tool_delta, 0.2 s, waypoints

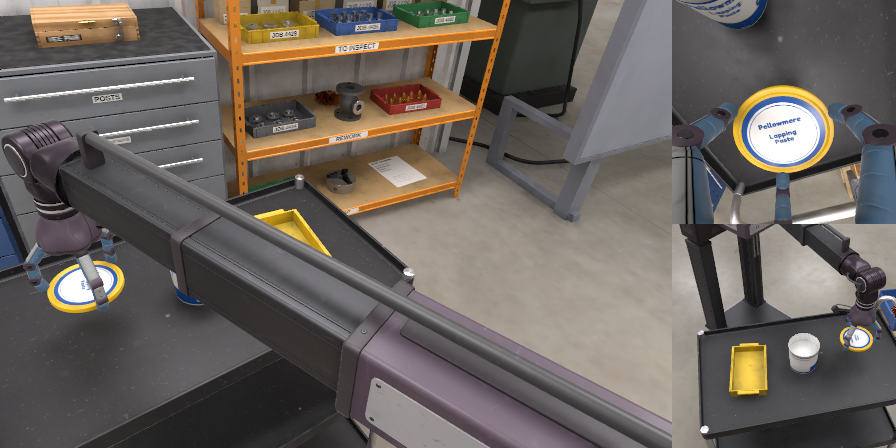R -375 601 591, 0 100 0, -29 0 -96, 111, tips 0 -65 147, 55 30 146, -55 30 147. Camera 1561, 4 61 79, 100 -7 0

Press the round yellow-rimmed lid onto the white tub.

R500500479500500500485t500517501i476486499m525486499
